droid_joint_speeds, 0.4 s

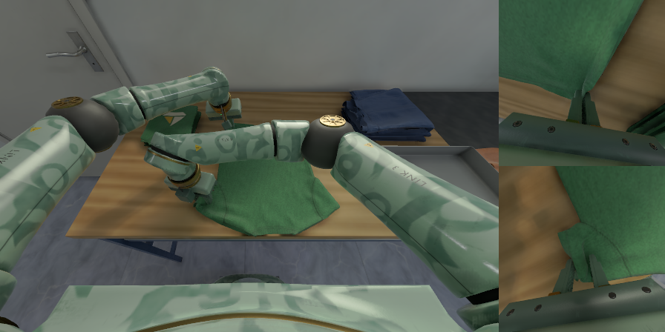R joints 85 -14 -95 81 -138 109 75, 362 136 14, 0 -7 -100, -25 -97 7, 28. L joints 89 14 -91 60 95 -77 72, 661 73 29, 30 -11 -95, 1 99 -12, 3. Torso joints 288. Base. Head 0 55. Camera 159 1 472, 57 0 -82, 0 -100 0

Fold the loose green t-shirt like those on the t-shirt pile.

[0.02, 0.00, -0.02, 0.02, 0.01, 0.03, 0.00, 0.88, 0.00, 0.00, 0.00, 0.00, 0.00, 0.00, 0.00, 0.99, 0.000, 0.000, 0.000, 0.000, 0.00, 0.00]
